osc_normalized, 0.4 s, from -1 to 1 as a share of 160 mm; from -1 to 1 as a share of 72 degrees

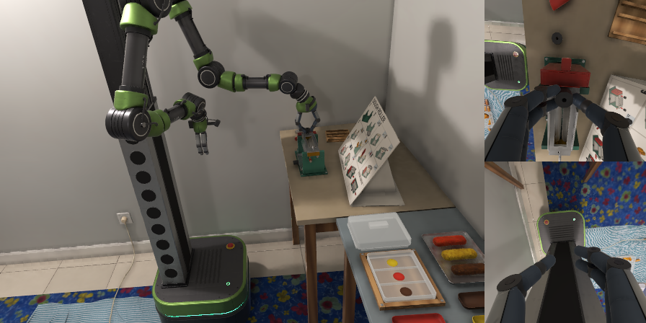R 145 -16 962, -1 -4 -100, 0 -100 4, 28, tips 0 -24 146, 12 22 147, -12 22 147. L 599 119 940, 1 -1 -100, 100 -2 1, 16, tips 0 17 145, 12 -15 146, -12 -16 146. Base. Camera 406 -1361 1659, -7 86 -50, 99 1 -12

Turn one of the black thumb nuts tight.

[0.000, 0.000, 0.000, 0.000, 0.000, 0.000, 0.54, 0.000, 0.000, 0.000, 0.000, 0.000, 0.000, 0.000, 0.000, 0.000, 0.002, -0.002, 0.091, -0.001, 0.002, 0.084, 0.71, 0.000, 0.103, 0.036, 0.000, -0.072, 0.024, 0.000, -0.057, 0.016, 0.000, 0.000, 0.000]
